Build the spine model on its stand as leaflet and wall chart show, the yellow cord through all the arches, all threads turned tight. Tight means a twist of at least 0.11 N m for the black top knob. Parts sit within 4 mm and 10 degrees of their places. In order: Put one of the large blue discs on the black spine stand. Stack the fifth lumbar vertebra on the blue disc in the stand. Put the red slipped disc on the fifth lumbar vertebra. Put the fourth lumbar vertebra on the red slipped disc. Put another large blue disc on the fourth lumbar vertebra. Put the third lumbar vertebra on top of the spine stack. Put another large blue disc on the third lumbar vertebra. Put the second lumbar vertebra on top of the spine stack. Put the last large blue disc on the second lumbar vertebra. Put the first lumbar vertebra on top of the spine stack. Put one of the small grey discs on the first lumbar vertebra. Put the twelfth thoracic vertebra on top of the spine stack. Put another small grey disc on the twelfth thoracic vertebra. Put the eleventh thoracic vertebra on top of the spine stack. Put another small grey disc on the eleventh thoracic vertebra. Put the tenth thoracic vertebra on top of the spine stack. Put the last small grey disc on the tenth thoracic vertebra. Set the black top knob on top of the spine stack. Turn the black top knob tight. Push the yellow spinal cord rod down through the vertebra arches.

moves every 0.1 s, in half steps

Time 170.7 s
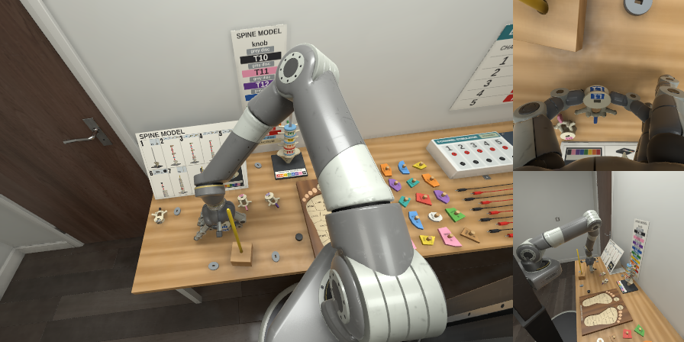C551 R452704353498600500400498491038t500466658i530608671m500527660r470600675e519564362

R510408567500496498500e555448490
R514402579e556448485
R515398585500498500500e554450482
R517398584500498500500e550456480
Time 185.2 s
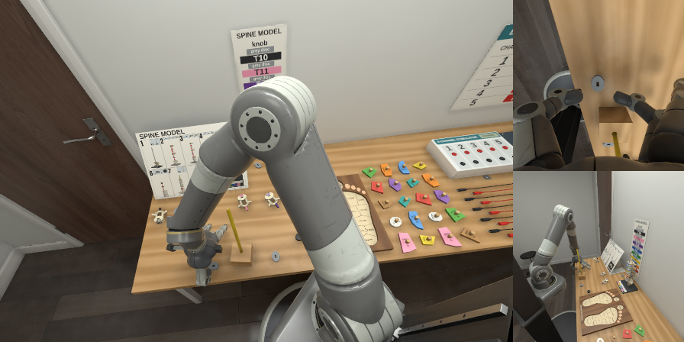C551 R443703318500600502508498600049t500463659i530624657m500535661r470625657e501554319

R500500500
hold
Rm500499499
R500502500t500501500m500499500
R500508500500498500500t500503499i500498502m500496499r500497502
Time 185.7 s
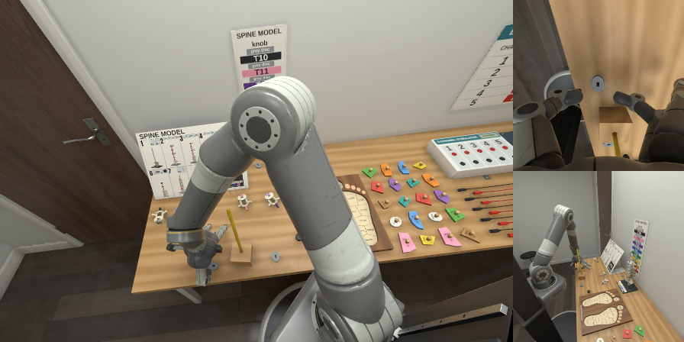C551 R443703318500600502508498600049t500463659i530624657m500535661r470625657e501554319

R500520500500494500500t500504499i500501500r500501500
R498532502500492500500t500501500i500500501m500498499r500500501
R498536502t500504498i500496503m500494497r500496503
R500536500500496500500t500498501i500500499m500499500r500501500
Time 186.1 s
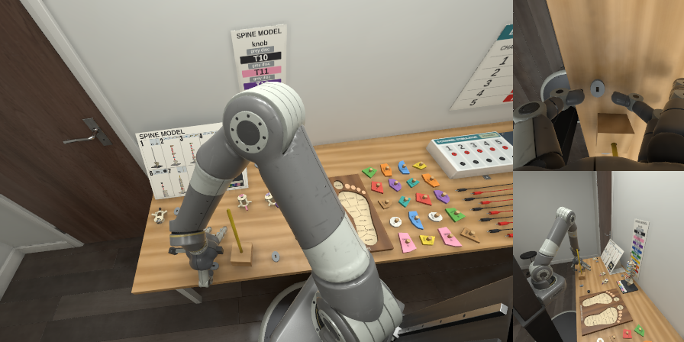C551 R443708318501600501504499600043t500465658i530624658m500532660r470625657e497558321

R500530500t500503499i500499501m500495499r500499501
R500520500t500501500i500503497m500502501r500505496e487512508
R500510500e495506505
Re498500500
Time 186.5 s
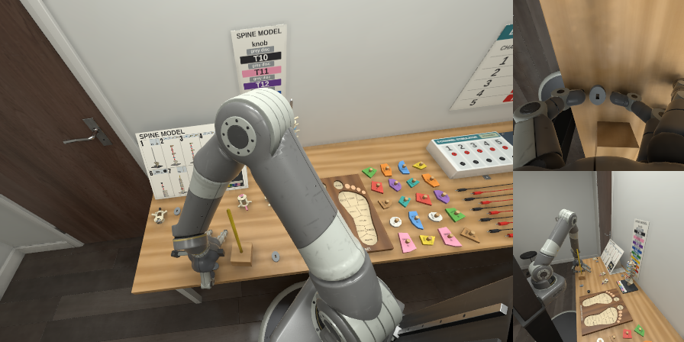C551 R443714318501600501503499600039t500467658i530623658m500529659r470622659e493561323

Rr500502498
Ri500501500
Rt500501501m500500501
Rt500510501m500491501
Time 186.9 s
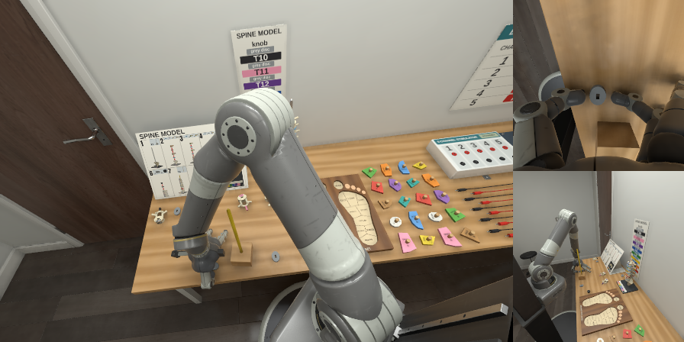C551 R443714318500600501503499600040t500467658i530626656m500531660r470622660e493560323

Rt500512500m500488500
Rt500511500m500488500
Rt500509500m500495500
Rt500496500m500498499
